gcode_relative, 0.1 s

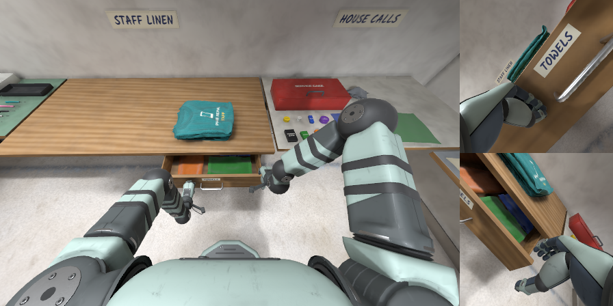R 436 -148 852, 0 0 -100, 100 2 0, 61, tips 12 2 105, 18 76 106, 4 76 105, -11 76 102. L 479 203 695, 60 2 -80, -80 -1 -60, 0, tips 13 -34 104, 18 -42 105, 3 -37 104, -10 -42 102. Base. Head 0 55. Camera 123 -1 1517, 57 0 -82, 0 -100 0

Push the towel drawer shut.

T1 G91 G1 X0.0 Y0.0 Z0.0 A0.0 B0.0 C0.0 S61.2
T2 G91 G1 X6.4 Y-0.2 Z0.0
